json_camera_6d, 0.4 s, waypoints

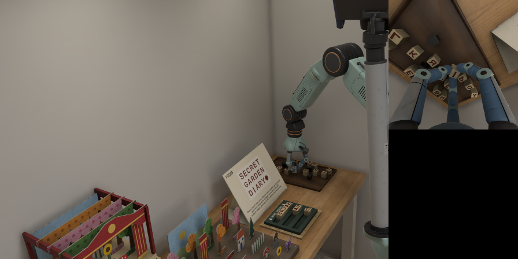R 430 160 1818, 10 92 38, -97 0 26, 16, tips 0 -12 146, 15 8 147, -17 9 146. Base. Camera 943, -10 -92 -39
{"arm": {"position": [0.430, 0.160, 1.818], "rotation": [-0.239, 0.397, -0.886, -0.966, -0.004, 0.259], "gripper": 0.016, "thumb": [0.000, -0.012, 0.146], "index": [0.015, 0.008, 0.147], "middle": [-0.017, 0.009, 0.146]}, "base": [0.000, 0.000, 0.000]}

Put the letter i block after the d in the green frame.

{"arm": {"position": [0.422, 0.164, 1.762], "rotation": [-0.551, 0.374, -0.746, -0.829, -0.141, 0.541], "gripper": 0.002, "thumb": [0.000, -0.011, 0.145], "index": [0.009, 0.005, 0.145], "middle": [-0.011, 0.006, 0.144]}, "base": [0.000, 0.000, 0.000]}
